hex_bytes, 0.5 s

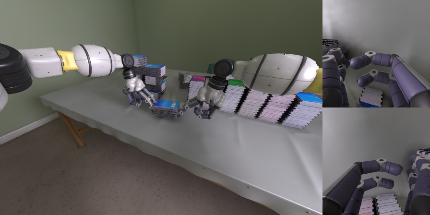R 248 453 570, -18 98 6, -93 -19 31, 62, tips 29 41 157, 29 129 228, -29 129 230, -29 36 172. L -156 452 707, 20 98 -6, -93 21 30, 51, tips 29 -40 152, 29 -117 234, -29 -116 234, -29 -34 156. Camera 474, 0 53 85, 100 0 0

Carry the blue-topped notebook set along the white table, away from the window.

7FE7E38018148037F6A0A8007F37BC8007DE8158007D881D80080079880783880E7EA8017F0AFE80080080080081180680081280A800800800
